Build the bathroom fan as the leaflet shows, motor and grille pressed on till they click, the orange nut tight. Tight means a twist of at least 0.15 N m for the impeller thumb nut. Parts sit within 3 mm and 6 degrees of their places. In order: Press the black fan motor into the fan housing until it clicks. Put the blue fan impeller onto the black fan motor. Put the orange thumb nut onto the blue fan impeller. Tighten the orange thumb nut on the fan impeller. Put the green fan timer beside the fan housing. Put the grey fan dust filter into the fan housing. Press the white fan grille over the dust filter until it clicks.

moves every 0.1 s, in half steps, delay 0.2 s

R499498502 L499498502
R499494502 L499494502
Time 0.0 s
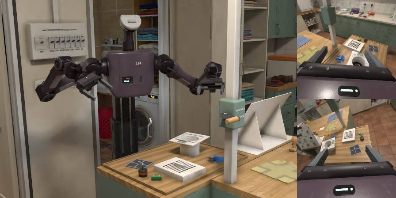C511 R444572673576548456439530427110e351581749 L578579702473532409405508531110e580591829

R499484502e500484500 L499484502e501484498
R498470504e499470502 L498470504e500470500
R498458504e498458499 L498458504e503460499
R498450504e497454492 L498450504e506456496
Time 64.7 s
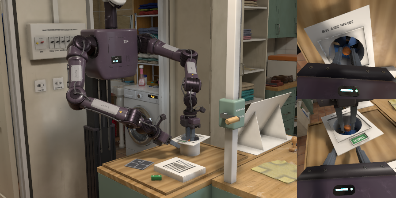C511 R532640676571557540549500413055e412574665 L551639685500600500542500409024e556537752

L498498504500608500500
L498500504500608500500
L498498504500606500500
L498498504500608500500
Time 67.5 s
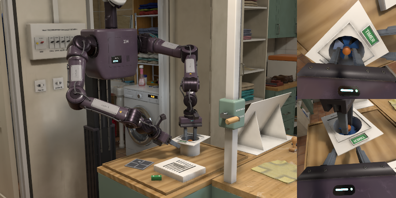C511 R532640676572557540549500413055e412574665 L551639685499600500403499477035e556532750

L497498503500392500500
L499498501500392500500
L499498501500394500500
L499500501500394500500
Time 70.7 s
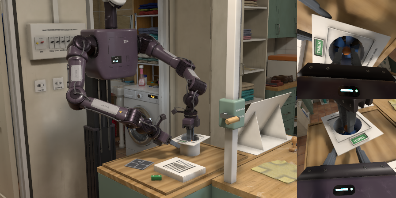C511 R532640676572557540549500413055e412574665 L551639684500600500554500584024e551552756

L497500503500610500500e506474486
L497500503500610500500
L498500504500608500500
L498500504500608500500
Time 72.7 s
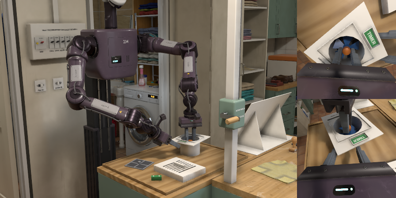C511 R532640677571557540549500413056e413574665 L551639685500600500401500484024e555526746

L499500501500540500500
L499500501500538500500
L497500500500524500500
hold
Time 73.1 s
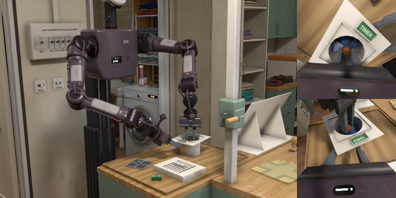C511 R532640677571557540549500413056e413574665 L551639685500600500401500514024e554524745

hold
L499498501499502501511
hold
L499500501500500500500
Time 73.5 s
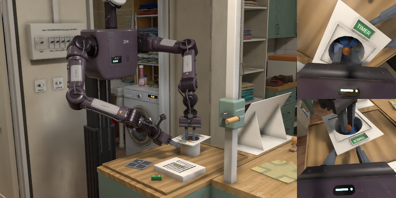C511 R532640677571557540549500413056e413574665 L551639685500600500402500521024e554523744

hold
hold
hold
hold
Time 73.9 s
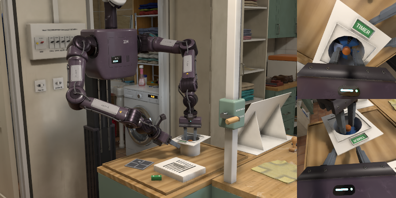C511 R532640676572557540549500413055e412574665 L551639685500600500402500522035e554523744

hold
R485484495500500500514 L497472503
R470468484 L498444504499498499500
R458462463500504500500 L503418506493492498500
R449466444500508503482 L506404513487486498500
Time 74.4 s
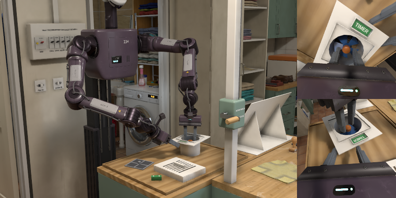C511 R530637675571557540549500413055e411574664 L551635685500600500402500521035e555522745

R451480426500514506500 L511404517480480499500
R460496415498518507500e476486489 L513416523477474499500e532458582
R464504411498518507500e485488492 L516424523476472497500e524466583
R463504406498520507500 L517426522473472497500e519476583
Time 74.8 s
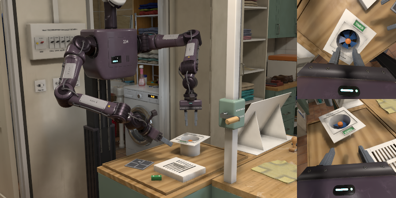C511 R520632661573559534541501409064e401569660 L553616687502599488400503509035e562511758

R463502403497520506500 L516424521475474499500
R460504406497520506500 L515424522475474499500
R459504408498520507500 L515422522476472497500
R459504408498520507500 L516424523476472497500
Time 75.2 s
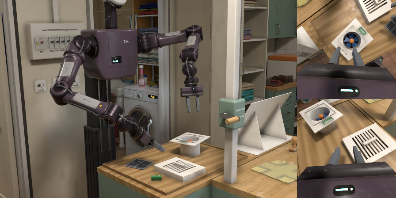C511 R512633640574563522528501404037e396566658 L557599692508595470401504487035e566504778

R462504408498520507500 L516430521476476497500
R463504409498520507500 L515438519479478498500
R467502419498518507500 L511452515485484498500
R469502431497514506500 L507468510490490498500
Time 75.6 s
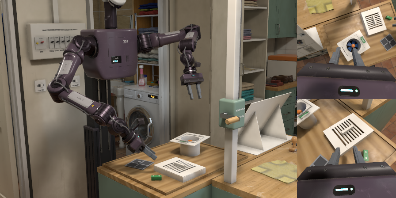C511 R503634620573568510513502401037e395563655 L560583696517588455405502467035e566503796

R477502448498510504500 L503484506496494498500
R485500465500508503500
R492498485
R496498498499502501500
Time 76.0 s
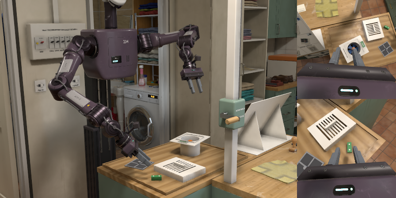C511 R498635605571570503503501400037e396560653 L562577698521585451408500461035e565504803

hold
R498498504
hold
hold
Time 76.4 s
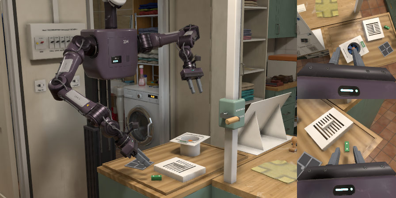C511 R497635604571571501501501400037e397560652 L562577698521585451408501461035e565503803

R508514503
R518528502
R525540504499502499500
R530544503499504499500
R525542504
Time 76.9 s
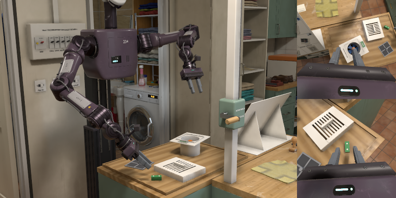C511 R499638604571571501501501400037e400561653 L561577698521585451408501461035e565503803

R521532502
R517526504
R513518502
R506510503
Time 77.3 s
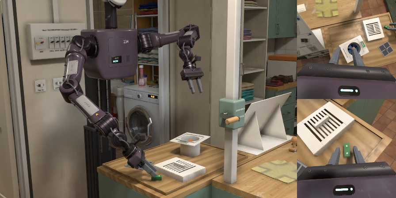C511 R505648604571570500500500400037e410563654 L562577698521585451408501461035e565503803

hold
hold
R497496503500500500463
hold
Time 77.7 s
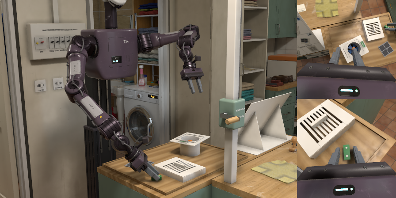C511 R507651604571570500500500400037e414564655 L562577698521585451408500461035e565503803

L499498501
hold
hold
hold
hold
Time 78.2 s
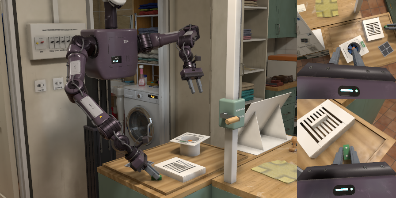C511 R507650604571570500500500400017e414564654 L562577698521585451408500461035e565503803

hold
hold
hold
R497496506
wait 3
R491476502500502500500
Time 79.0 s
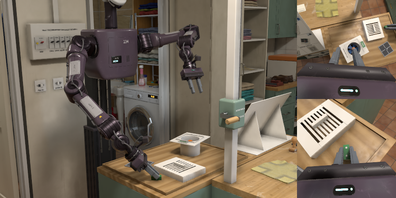C511 R507650605571571500500500400017e414564655 L562577698521585451408500461035e565503803

R488456511500504500500
R502452538500512500500
R525456566500518500500
R539460581500522500500
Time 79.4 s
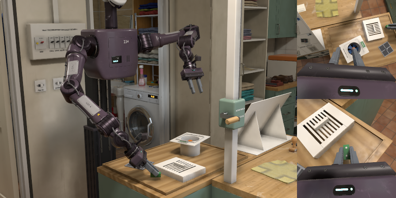C511 R506646605571571499498500400017e408564654 L562577698521585451408500461035e565503803

R547468584500524500500
R550474584499524499500
R550474584499524499500e510534534
R547474584500524500500
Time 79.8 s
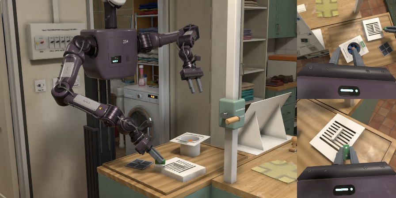C511 R513638621569571488482500402017e398568659 L561577698521585451408501461035e565503803

R547474584500524500500
R544474584500524500500
R546472583499524499500
R547474584499524499500
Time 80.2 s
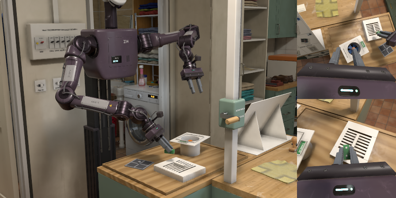C511 R525632639566571475465500406017e401575666 L562577698521585451408500461035e565503802

R546474583500524500500
R539476575500520500500
R534480564500518500500
R525484548500514500500
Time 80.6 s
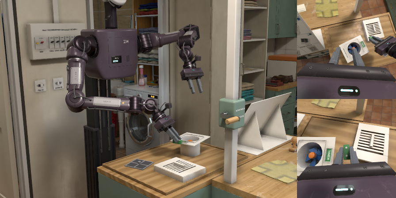C511 R535627657560571463448500415017e412579672 L562577698521585451408500461035e565503802

R517488533499510499500e536500510
R505494517
hold
hold
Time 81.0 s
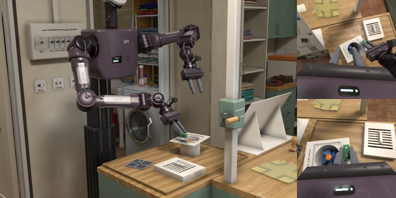C511 R542623668556571457439500421017e422579674 L562577698521585451408500461035e565503802

R497498500
hold
hold
hold
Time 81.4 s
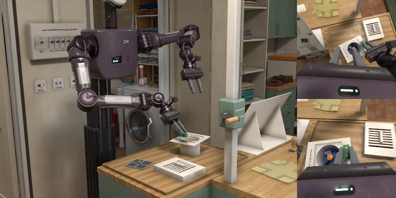C511 R542623669556570456439500421017e422579674 L562577698521585451408500461035e565503802

hold
R497500497
hold
R496498498
hold
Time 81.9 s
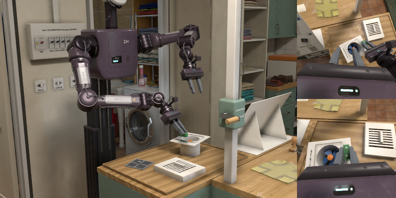C511 R542623669556570456439500421017e423579674 L562577698521585451408500461035e565503802

hold
R497508500500496500500
R497516500500492500500
R497522500
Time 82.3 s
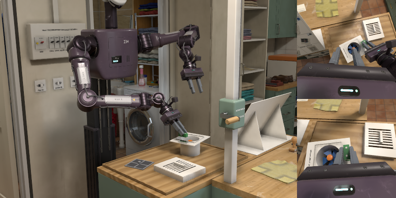C511 R542623669556570457439500421017e422579674 L562577698521585451408500461035e565503802

R497524500
R496522501
R497516503
R499508501
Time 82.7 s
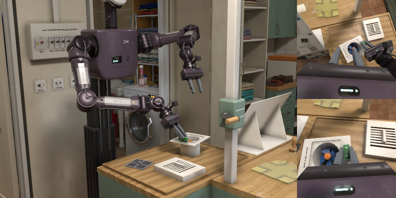C511 R542629668558570458441500419017e422580674 L562577698521585451408500461035e565503802

R497502500
hold
hold
R497498500500500500514
hold
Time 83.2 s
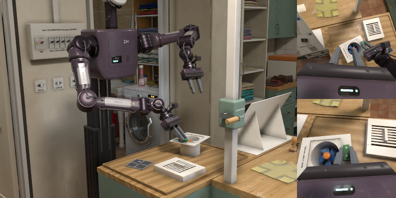C511 R542631669558570458441500419017e422580675 L562577698521585451408500461035e565503802

hold
hold
hold
hold
R491486502 L487506495
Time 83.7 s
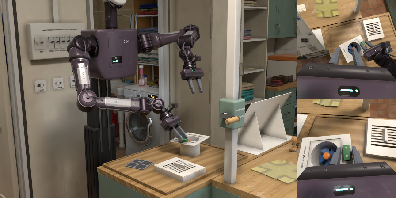C511 R542631668557571458441500419031e422580675 L562577698521585451408500461035e565503802

R486466505 L468518486497502500500e504496475
R466458493500502500500 L446534473496504498500
R442464469500504500500 L428546463496504498500
R423478448500506500500e430500488 L416556458493506498500
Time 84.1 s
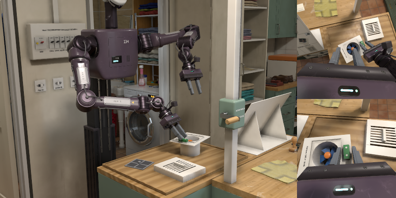C511 R541627669557571458441500419031e421580674 L559579697521584451408500461035e566503800

R416490438501508499500 L414558456493506498500
R418496437500508500500 L416558458493506498500e499524409
R419498435500508500500 L417556459493506498500e493528406
R419498435500508500500 L418558461493506498500e487538409
